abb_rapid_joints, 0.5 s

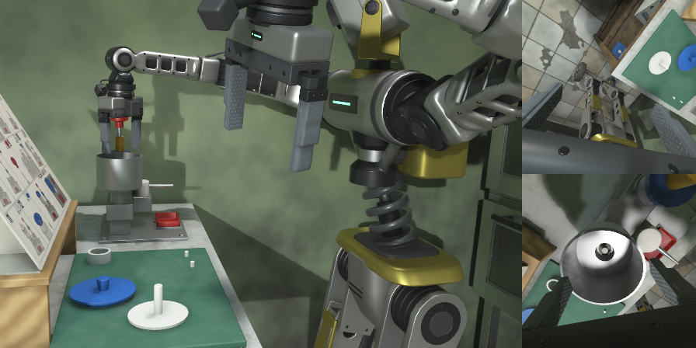R joints 107 58 -103 74 98 -94 58, 502 -409 229, 0 0 -100, -68 -74 0, 96. L joints 146 72 -124 93 -58 104 -136, 380 375 351, 0 -25 -97, 34 -91 24, 110. Torso joints 475. Base. Camera 544 894 416, -29 -94 -19, -96 29 4
T_ROB_R: MoveAbsJ [107.1,57.8,-103.3,73.6,98.0,-93.6,57.6], vmax, fine, tool0;
T_ROB_R: g_MoveTo 96.0;
T_ROB_L: MoveAbsJ [146.4,71.7,-124.4,93.4,-58.4,103.7,-136.5], vmax, fine, tool0;
T_ROB_L: g_MoveTo 110.0;
Set_torso [475.2];
Set_base [0.0,0.0,0.0];

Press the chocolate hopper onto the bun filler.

T_ROB_R: MoveAbsJ [103.9,56.7,-103.3,73.0,97.5,-90.5,58.0], vmax, fine, tool0;
T_ROB_L: MoveAbsJ [146.2,71.3,-124.4,93.1,-58.2,103.5,-136.5], vmax, fine, tool0;
